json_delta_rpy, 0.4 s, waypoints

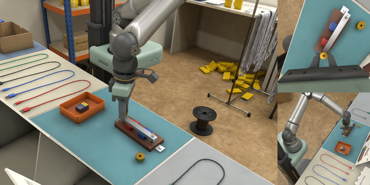R 412 -339 857, 0 0 -100, 56 -83 0, 25. Base. Camera 896 -789 1337, -58 62 -52, 71 71 5

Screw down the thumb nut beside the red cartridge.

{"arm": {"position": {"x": 0.0, "y": 0.0, "z": 0.2}, "rotation": {"roll": -0.1, "pitch": -0.1, "yaw": -50.6}, "grip": 0.14}, "base": {"forward": -0.1, "left": 0.0, "turn_left": 0.0}}
